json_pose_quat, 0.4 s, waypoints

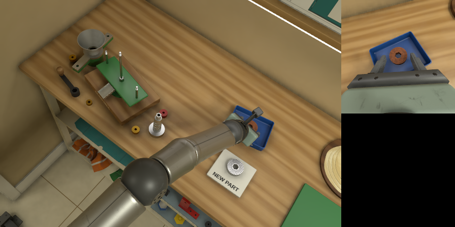R 873 -154 39, 70 -13 -71, -19 -98 0, 68. Base. Camera 226 -175 1052, 44 23 -87, 60 -79 10
{"arm": {"position": [0.873, -0.154, 0.039], "rotation": [0.035, 0.919, -0.091, 0.382], "gripper": 0.068}, "base": [0.000, 0.000, 0.000]}

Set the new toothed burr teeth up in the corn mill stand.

{"arm": {"position": [0.826, -0.162, 0.077], "rotation": [0.037, 0.919, -0.085, 0.382], "gripper": 0.071}}
